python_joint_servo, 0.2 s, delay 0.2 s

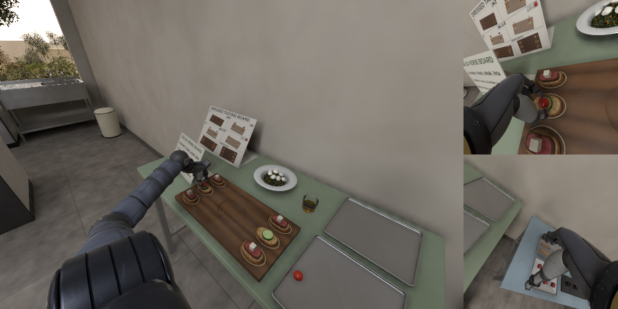R joints 100 65 -77 120 -106 86 -125, 500 -260 313, 0 0 -100, 100 0 0, 96, tips 15 -12 123, 21 106 124, 4 106 125, -13 107 122, -28 104 102. L joints -10 56 32 80 53 -63 12, 432 681 61, 8 -11 -99, -81 -59 0, 18, tips 15 -25 125, 15 -71 126, 7 -45 64, -10 -42 57, -22 -41 52. Torso joints 734. Base. Camera 107 70 619, 54 67 -51, 78 -63 0
right.servo_j([1.740, 1.136, -1.341, 2.103, -1.844, 1.495, -2.187])
right.gripper.move(0.096)
right.move_thumb(0.015, -0.012, 0.123)
right.move_index(0.021, 0.106, 0.124)
right.move_middle(0.004, 0.106, 0.125)
right.move_ring(-0.013, 0.107, 0.122)
right.move_little(-0.028, 0.104, 0.102)
left.servo_j([-0.182, 0.970, 0.564, 1.404, 0.929, -1.096, 0.215])
left.gripper.move(0.018)
left.move_thumb(0.015, -0.025, 0.125)
left.move_index(0.015, -0.071, 0.126)
left.move_middle(0.007, -0.045, 0.064)
left.move_ring(-0.010, -0.042, 0.057)
left.move_little(-0.022, -0.041, 0.052)
torso.move(0.734)
base.move(0.000, 0.000, 0.000)

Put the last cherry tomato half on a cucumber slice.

left.servo_j([-0.190, 0.977, 0.577, 1.421, 0.937, -1.112, 0.215])
left.gripper.move(0.023)
left.move_thumb(0.015, -0.020, 0.125)
left.move_index(0.015, -0.075, 0.126)
left.move_middle(0.007, -0.044, 0.073)
left.move_ring(-0.010, -0.040, 0.064)
left.move_little(-0.021, -0.039, 0.059)
